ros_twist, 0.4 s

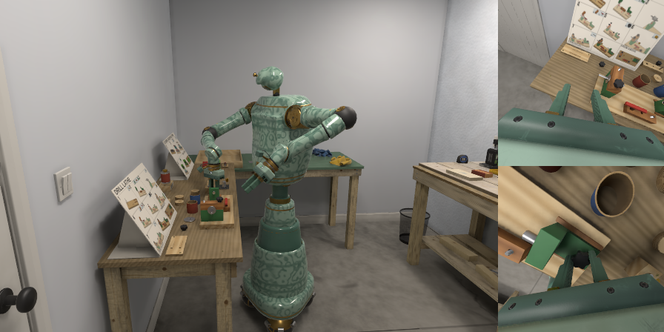R 408 -25 63, 1 0 -100, 40 -92 1, 30. L 437 403 203, 75 -17 -64, -21 -98 1, 40. Base. Camera 1025 1532 619, -46 -86 -24, -88 47 -1

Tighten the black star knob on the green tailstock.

right_twist: {linear: {x: 0.000, y: 0.000, z: 0.000}, angular: {x: 0.02, y: 0.00, z: -1.94}}
right_gripper: {position: 0.000}
left_twist: {linear: {x: 0.000, y: 0.000, z: 0.000}, angular: {x: 0.00, y: 0.00, z: 0.00}}
left_gripper: {position: 0.040}
cmd_vel: {linear: {x: 0.000, y: 0.000}, angular: {z: 0.000}}
